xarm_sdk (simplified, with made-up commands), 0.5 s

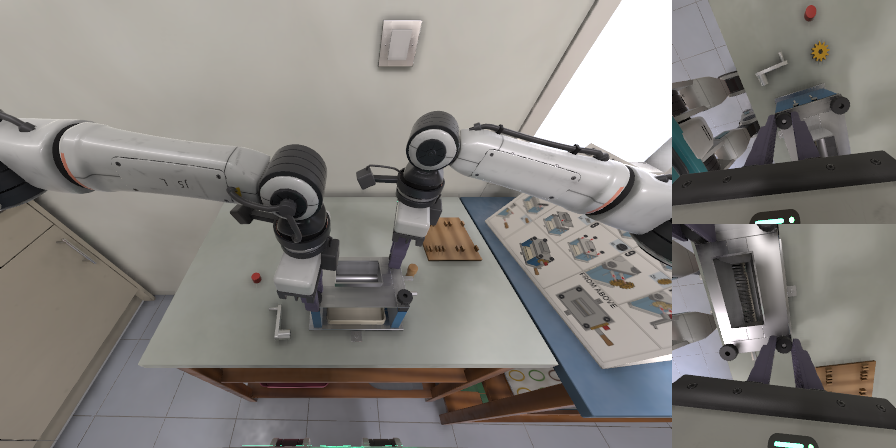R 438 -129 130, 0 0 -100, 96 -27 0, 27. L 346 41 131, 1 -1 -100, 99 -16 1, 26. Base. Head 0 46. Camera 151 0 526, 70 0 -72, 0 -100 0
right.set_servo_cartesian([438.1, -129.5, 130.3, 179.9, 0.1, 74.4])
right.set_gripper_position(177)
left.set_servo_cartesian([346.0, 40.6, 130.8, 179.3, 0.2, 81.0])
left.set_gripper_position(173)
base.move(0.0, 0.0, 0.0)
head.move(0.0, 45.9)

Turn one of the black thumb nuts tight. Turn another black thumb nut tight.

right.set_servo_cartesian([438.1, -129.5, 130.3, 179.9, 0.1, 7.0])
right.set_gripper_position(1)
left.set_servo_cartesian([346.0, 39.7, 131.8, 179.1, -0.6, 13.7])
left.set_gripper_position(0)
base.move(0.0, -0.1, 0.0)
head.move(-0.2, 45.9)
